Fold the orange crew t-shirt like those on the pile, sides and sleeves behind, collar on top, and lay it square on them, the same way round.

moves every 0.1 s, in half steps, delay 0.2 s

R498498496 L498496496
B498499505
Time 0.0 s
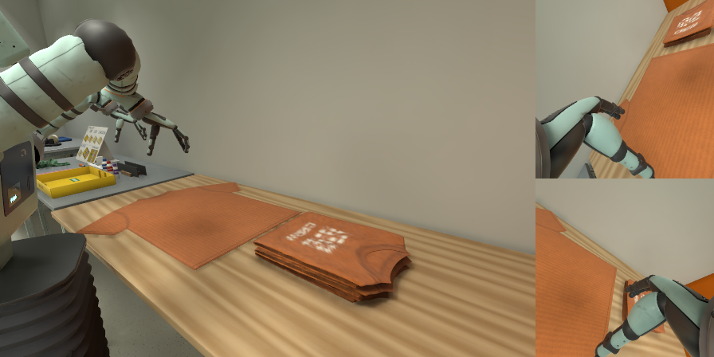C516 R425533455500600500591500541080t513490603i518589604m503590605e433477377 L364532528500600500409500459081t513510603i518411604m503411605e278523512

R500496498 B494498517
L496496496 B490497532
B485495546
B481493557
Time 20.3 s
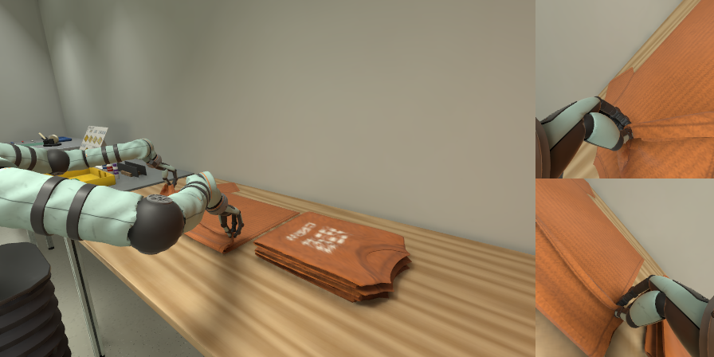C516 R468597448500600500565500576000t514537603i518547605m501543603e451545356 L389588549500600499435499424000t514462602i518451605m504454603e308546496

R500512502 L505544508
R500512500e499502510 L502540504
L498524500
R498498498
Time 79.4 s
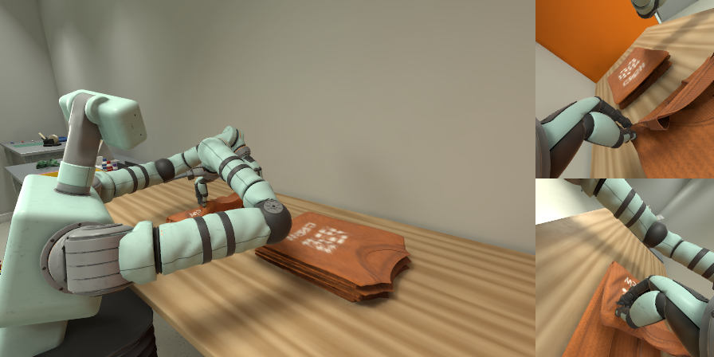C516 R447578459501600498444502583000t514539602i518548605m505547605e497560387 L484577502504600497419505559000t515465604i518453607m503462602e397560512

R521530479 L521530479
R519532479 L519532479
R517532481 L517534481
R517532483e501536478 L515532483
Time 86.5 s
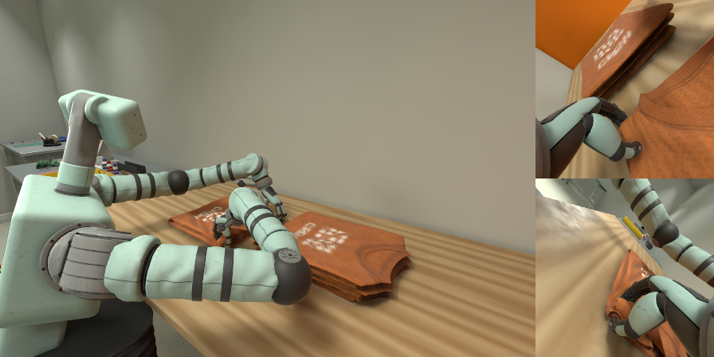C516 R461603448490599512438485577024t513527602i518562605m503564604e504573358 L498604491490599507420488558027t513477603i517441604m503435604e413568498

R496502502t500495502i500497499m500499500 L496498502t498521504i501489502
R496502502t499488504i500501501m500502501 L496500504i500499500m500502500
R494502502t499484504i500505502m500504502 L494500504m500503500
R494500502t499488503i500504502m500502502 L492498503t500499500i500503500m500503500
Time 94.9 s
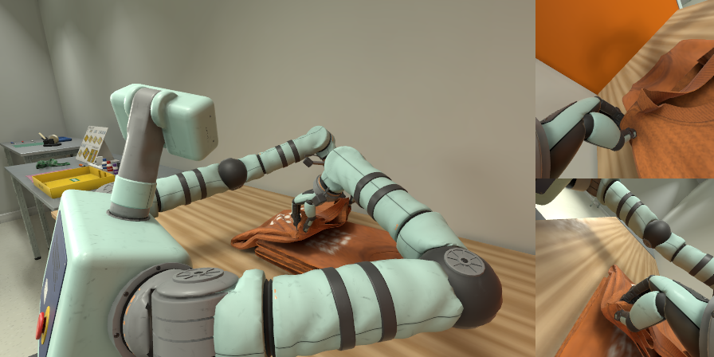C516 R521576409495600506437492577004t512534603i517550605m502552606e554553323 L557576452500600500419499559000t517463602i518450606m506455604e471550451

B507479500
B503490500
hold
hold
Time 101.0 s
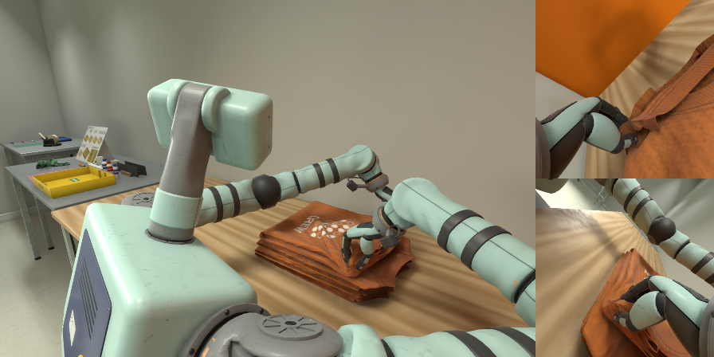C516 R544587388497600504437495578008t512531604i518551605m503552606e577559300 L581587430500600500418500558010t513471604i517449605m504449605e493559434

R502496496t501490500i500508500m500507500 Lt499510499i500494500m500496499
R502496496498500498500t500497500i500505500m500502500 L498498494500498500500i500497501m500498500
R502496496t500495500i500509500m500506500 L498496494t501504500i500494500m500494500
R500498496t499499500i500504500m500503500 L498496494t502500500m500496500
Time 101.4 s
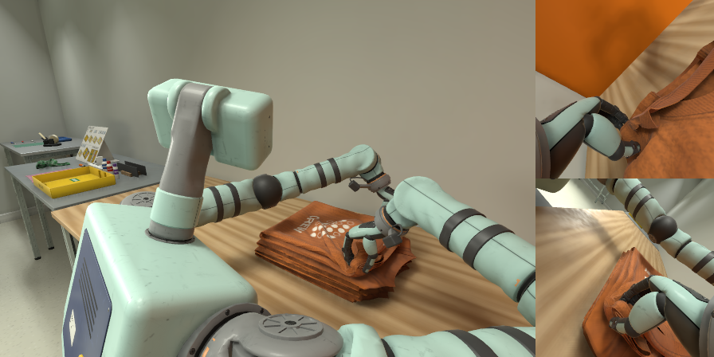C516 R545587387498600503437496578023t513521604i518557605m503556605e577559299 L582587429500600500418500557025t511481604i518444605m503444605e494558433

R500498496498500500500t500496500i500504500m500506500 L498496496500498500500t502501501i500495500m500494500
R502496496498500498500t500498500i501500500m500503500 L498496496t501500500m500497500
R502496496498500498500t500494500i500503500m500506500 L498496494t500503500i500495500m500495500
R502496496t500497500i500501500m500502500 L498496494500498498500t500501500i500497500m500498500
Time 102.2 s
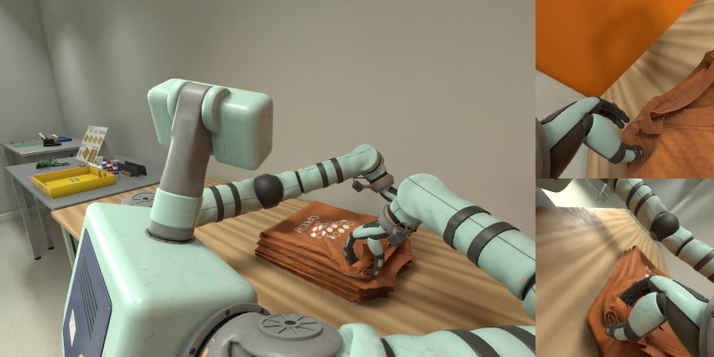C516 R547586385500600501437499578041t513512604i518566605m503566605e577557299 L584586428500600500416500555042t512488604i518433606m503434605e495557431

hold
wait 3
R502500492 L500498494502498498500
R507502486 L507500490506500496500
R509500485 L509500487508500495500
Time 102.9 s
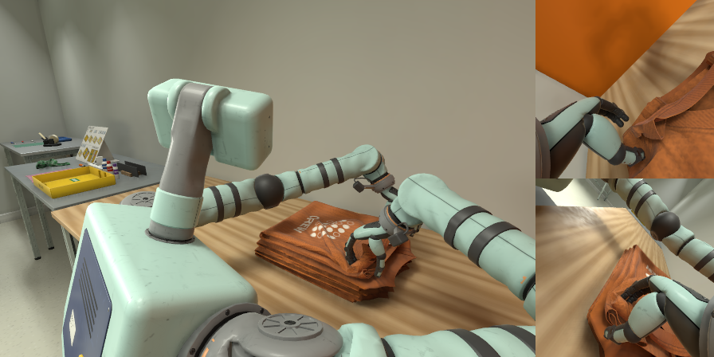C516 R548586385500600500437500578048t513509604i518569605m503570605e577557298 L584586427500600500416500555048t512491604i518430605m503431605e495557431

R509498485 L509498487508500495500
R509498485498500500500 L509498489506500494500
R509498485 L509498489506500494500
R509498485 L509498489508500495500
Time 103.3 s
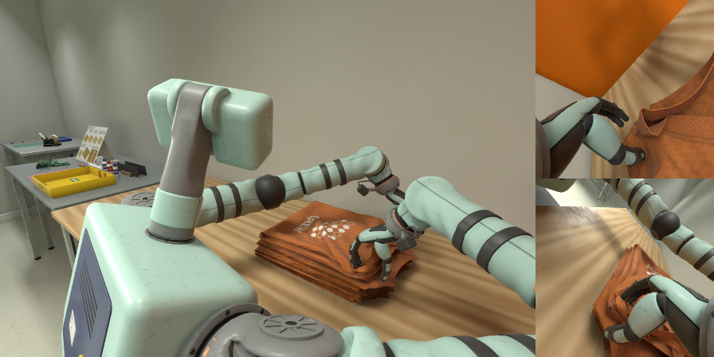C516 R550587382500600501437500578048t513509604i518570605m503570605e577557295 L587587425503600506416500555048t512491604i518430605m503431605e496557429

R509498485 L511496489508500495500
R509498485 L511496489508500495500
R509498485 L509496487506500494500
R509498485 L509498489506500494500
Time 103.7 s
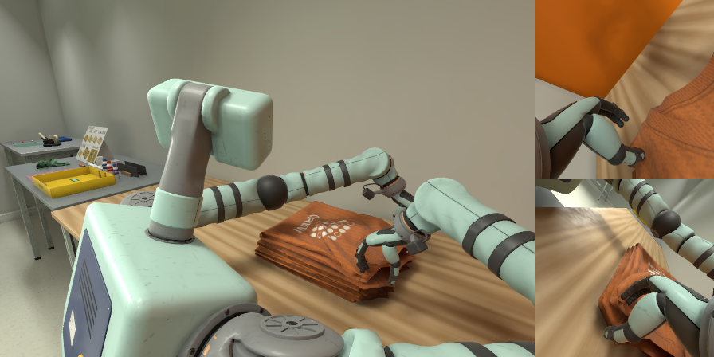C516 R552587378500600500437500578048t513509604i518570605m503570605e577557291 L591587423507599511416500555048t512491604i518430605m503431605e498557426

R509498487 L509498489508500495500
R509498487i500499500 L509498489508500495500
R509496485 L509496489506500494500
R507496484 L509496489508500495500
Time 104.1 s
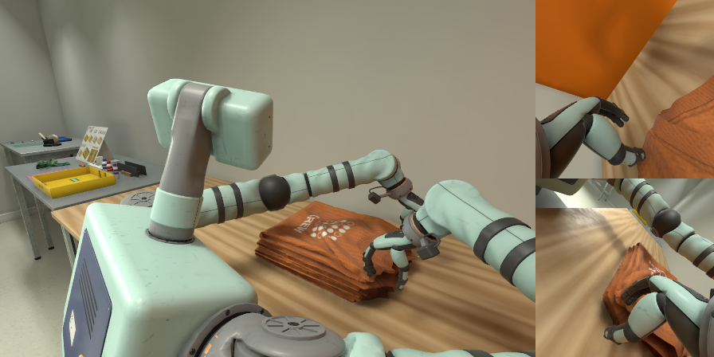C516 R555587375500600500437500578048t513509604i518570605m503570605e577557287 L594587421511598517416500555048t512491604i518430605m503431605e499556423

R507496484 L507496488508500495500
R507486486 L505486488506500494500
R505474488 L499474488504498496500
R497460490500504500500 L489462487502496498500
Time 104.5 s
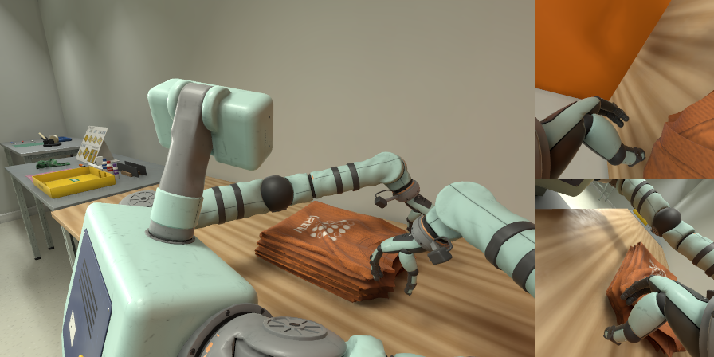C516 R557587371500600500437500578048t513509604i518569605m503570605e576557284 L597587418514596523416500555048t512491604i518430605m503431605e501555420

R488450493500508500500t500498500i500503500m500502500 L477448485500492500500t500502500i500498500m500497500
R476440496500512500500 L463438484496488502500e484476531
R468438496500516500500t500498500 L455438487494486504500t500502500
R476460498 L466460494494490502500
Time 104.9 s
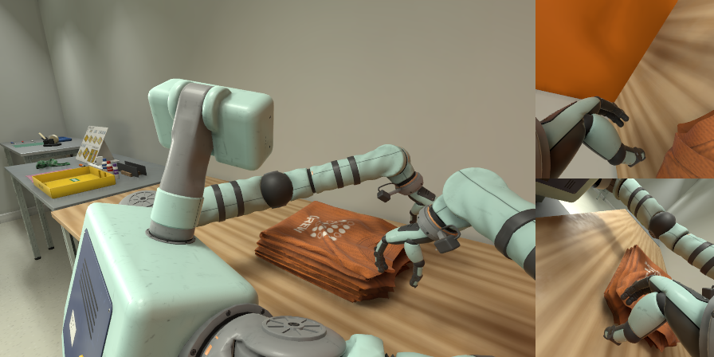C516 R558579369500600500439500580049t513509604i518570605m503570605e575552282 L597579416515596526414500552049t512491604i518430605m503430605e500553422

R490484499 L486484497
hold
L498498498500500502500
hold
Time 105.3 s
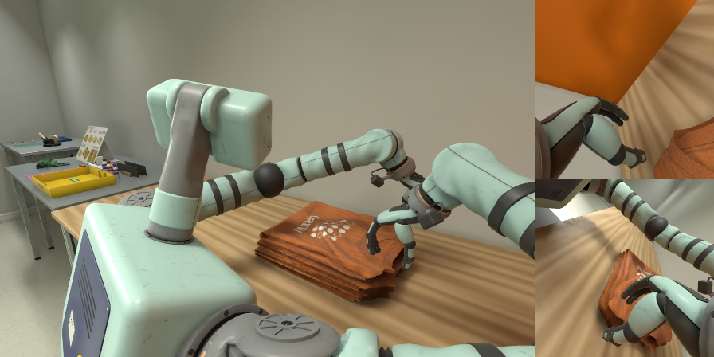C516 R553571369500600500445500584052t513507604i518572605m503572605e575548281 L590571414512596523411501545052t512493604i518429605m503428605e496549428

hold
hold
hold
R498498502 L498498502
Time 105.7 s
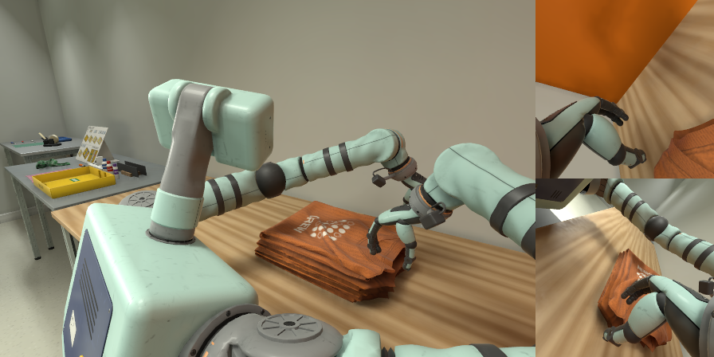C516 R553571369500600500445500584052t513507604i518572605m503572605e575548281 L591571413511597523411500545052t512493604i518429605m503428605e497549427

L498498504
hold
hold
hold
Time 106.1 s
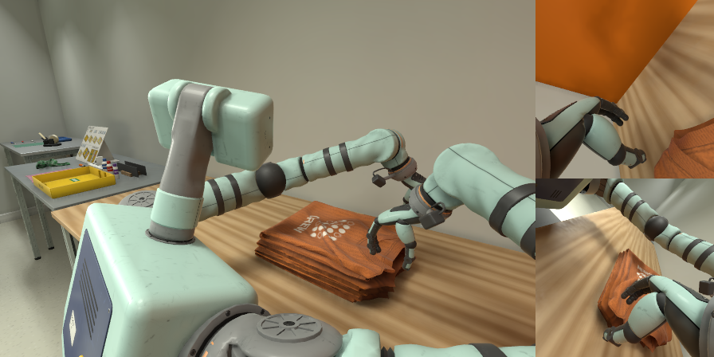C516 R554571369500600500445500584052t513507604i518572605m503572605e575548281 L591571414511597523411500545052t512493604i518429605m503428605e497549427

R498488500500508500500t500495500i500504500m500505500 L474488506498494500500t500505500i500495500m500496500
R498482500500514500500 L449480513498486500500
R494480500500516498500 L437480516496484502500
R494482498500516498500 L433482518496484502500
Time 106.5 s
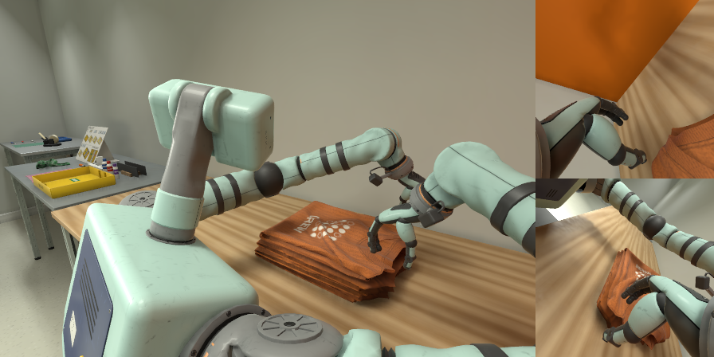C516 R554570369500600500449500586056t513505605i518574605m503574605e574547281 L588570415511597523409500542057t512495604i518426606m503426605e495549429

R496484498500516500500 L431484518496482502500
R498484498500518500500 L431484520494480504500
R496486498500520500500 L427486519494480504500
R496486498500520500500 L423486521494480504500
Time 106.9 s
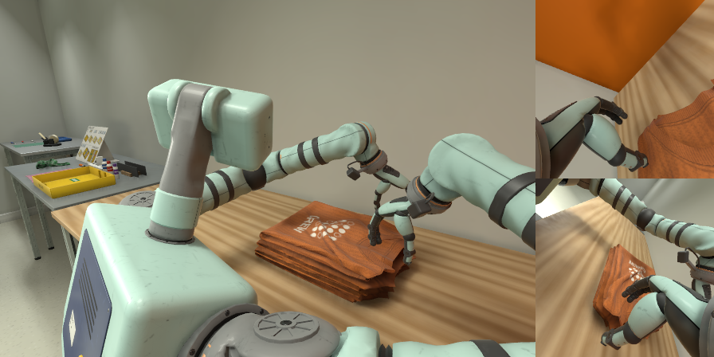C516 R553566368500600500460500592061t513502604i518576605m503577605e573544279 L573567418508597521405501530061t512498604i518424606m503424605e486548442

R496486498500520500500 L420486523494478504500
R496486498500520500500 L421484521494478504500
R496486496500520500500 L419486521494478502500
R496486496500522500500 L416486523494478502500
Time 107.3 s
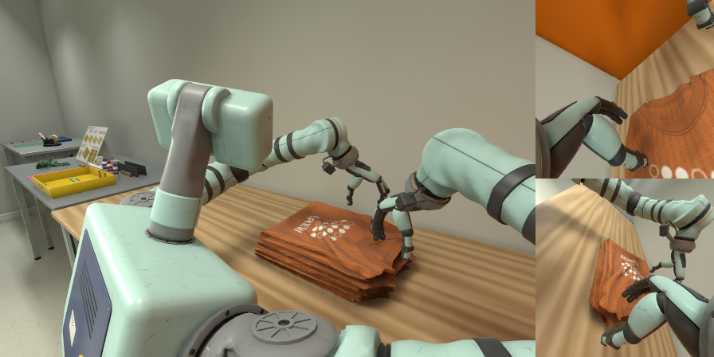C516 R553564368500600500475500597061t513502604i518576605m503577605e572542277 L557564423503598518401501514061t512498604i518424606m503424605e473545452

R496486498500522500500 L416486523494478504500
R496488498500520500500 L418486523494476504500
R496488496500520500500 L418486523494476502500
R496486496500522500500 L418486523494478502500
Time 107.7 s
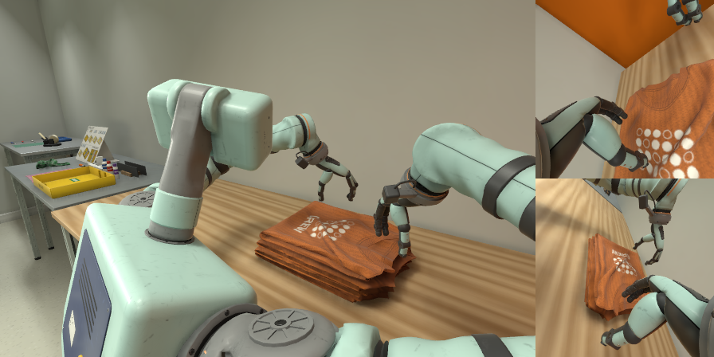C516 R553562367500600500491500600061t513502604i518576605m503577605e571539276 L539562428500599514400501497061t512498604i518424606m503424605e458541459

R496486498500522500500 L419486521494478502500
R498488498500520500500 L419486521494478502500
R498488496500520500500 L421488521496478500500
R496488496500520498500 L425488521496478500500
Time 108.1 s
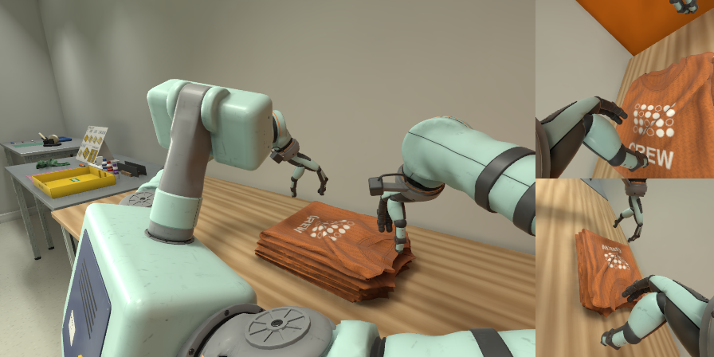C516 R552559367500600500508500600061t513502604i518576605m503577605e570536275 L521560433499600509402501480061t512498604i518424606m503424605e441537463

R496488496498518498500 L427486519494480500500
R498488498500518500500 L429486518494482500500
R498488498500518500500 L433486518496482502500
R498488496500516500500 L437486516496482502500
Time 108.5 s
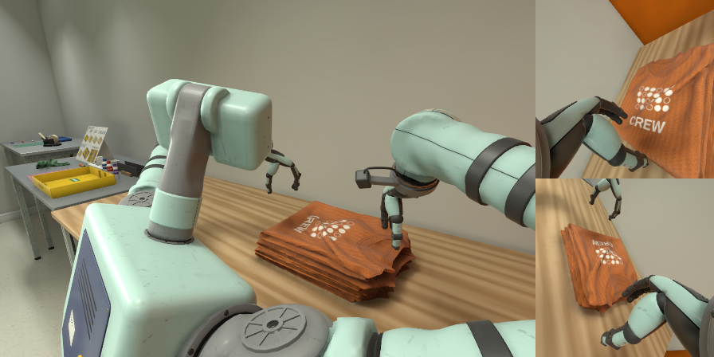C516 R552557366500600500522500597061t513502604i518576605m503577605e569534275 L505558437499600505406501465061t512498604i518424606m503424605e423534462

R498488496500514500500 L441488514496484500500
R498488496500514500500 L447488513496484500500
R496488498500512500500 L451488513498486500500
R498490498500510500500 L457488511498488500500
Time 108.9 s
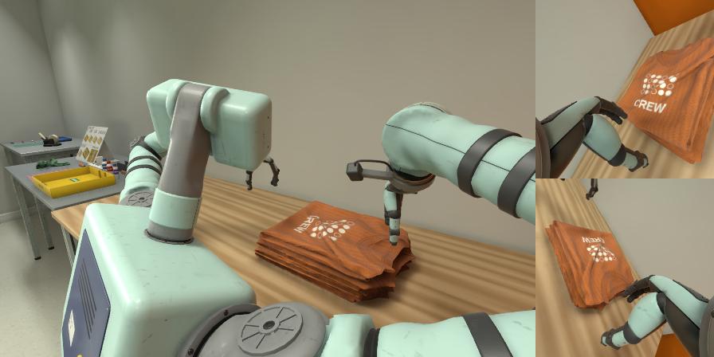C516 R552555366500600500534500594061t513502604i518576605m503577605e569531276 L492555441499600502412500453061t512498604i518424606m503424605e407533458

R498490498500510500500 L463488508498490500500
R498488496500508498500 L472488506498492500500
R498488496500506500500 L480488505
R498490498500504500500 L486488501500496500500
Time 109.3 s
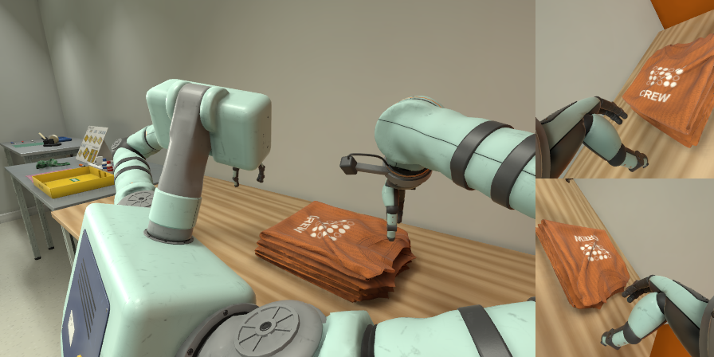C516 R552553366500600500542500591061t513502604i518576605m503577605e568530277 L483553443500600501416500446061t512498604i518424606m503424605e397533453

L492492499
R498496498
hold
hold
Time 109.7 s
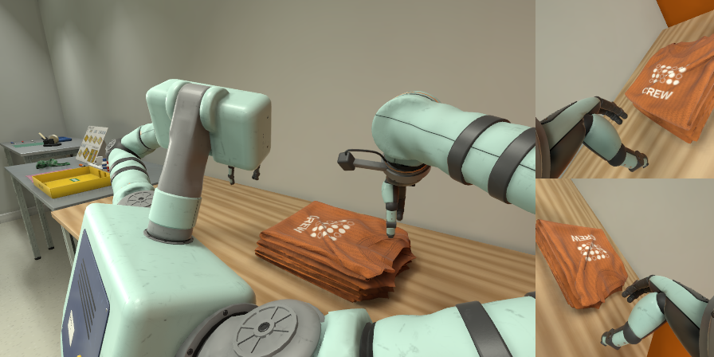C516 R552552365500600500544500590061t513502604i518576605m503577605e568528278 L481552444500600500417500444061t512498604i518424606m503424605e394533452

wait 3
R500496496 L500496496
hold
hold
R498498498
hold
R498500502t500506500i500494500m500494500 L504500496t500494500i500504500m500505500
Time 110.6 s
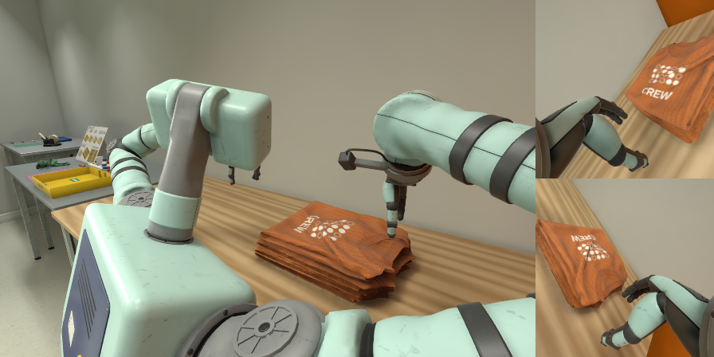C516 R552552365500600500544500590061t513502604i518576605m503577605e568528277 L481552443500600500417500444061t512498604i518424606m503424605e394533452

R497502512t500511500i500488500m500489500 L515506491
R499506520500502500500t500512500i500488500m500488500 L525514488500498500500t500494500i500504500m500505500
R499508522500504500500t500507500i500497500 L529518486t500495500i500504500m500505500
R497512522t501510499i500494499m500497499 L529518486500498500500i500504500
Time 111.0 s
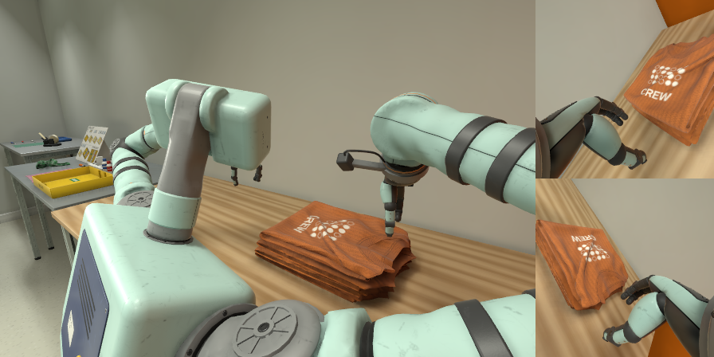C516 R552553367500600500544500590047t513509605i518568605m503569605e568528279 L483553442500600500417500444053t512493604i518427605m503428605e396533453

R496514524500502500500t500499500i500498500m500498500 L529520484500498500500t500499500i500501500m500501500
R496518526502504500500t500503500i500496500m500497500 L531522482500496498500t501491500i500505500m500503500
R496520526t501514497i500491499m500494499 L533524482t500499500i500502500m500501500
R496522526500502500500t500501500i500499500m500498500 L533526482500498500500t500494500i500505500m500503500
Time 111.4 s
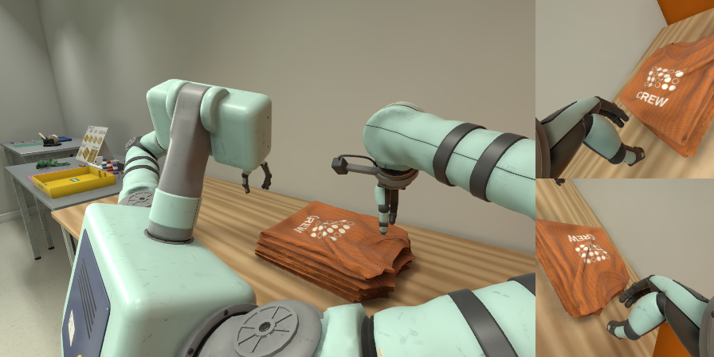C516 R551556373500600499546501589034t513516604i518562605m503564605e570529285 L490559439499600500419500442046t512490604i518430605m503432605e404533457

R498524528500502498500t500509498i500494499m500496499 L533526482500498500500t500503500i500499500m500499500
R498526528500504498500t499494501i500504501m500501501 L533526482500498500500t500503500i500499500
R496528526 L531528484500496498500
R496530524502502500500 L531530484
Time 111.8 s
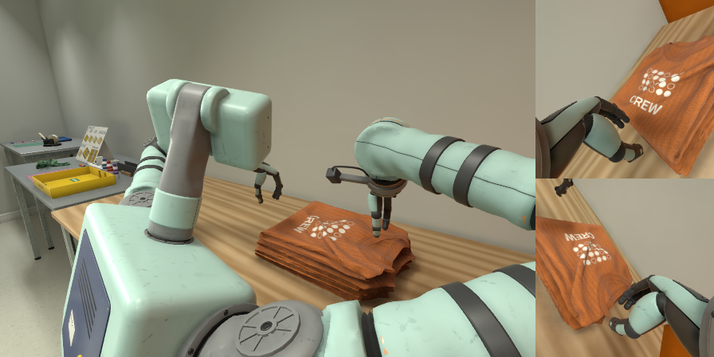C516 R551562379500600499548500588022t513523603i518557605m503559604e572530292 L498565436499600500420499440040t513486604i518433606m503433605e415534461

R497530522502502500500 L529530484500498500500e546508507
R497532522e506510524 L527530486500498500500
R497534520500502500500e504516524 L525530486
R497536516e507522520 L521532487500498500500
